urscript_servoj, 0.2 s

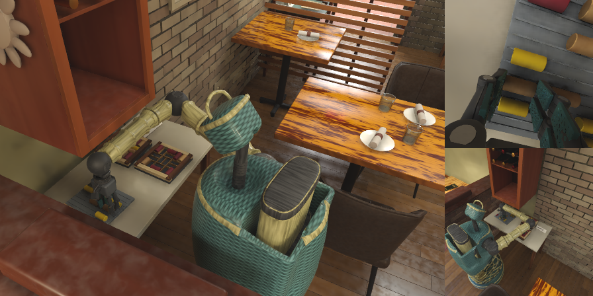R joints 99 15 89 112 -82 -88 3, 554 165 51, 0 0 -100, 100 7 0, 48. Torso joints 408. Base. Camera -338 755 1202, 40 -66 -64, -83 -55 5
servoj([1.7231, 0.2545, 1.5565, 1.9508, -1.4245, -1.5339, 0.0537])
rq_move(146)
set_torso([0.408])
set_base([0.000, 0.000, 0.0000])

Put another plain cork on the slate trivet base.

servoj([1.7460, 0.2702, 1.5825, 1.9521, -1.3913, -1.5566, 0.0603])
rq_move(166)
set_torso([0.407])
set_base([0.000, 0.000, 0.0003])
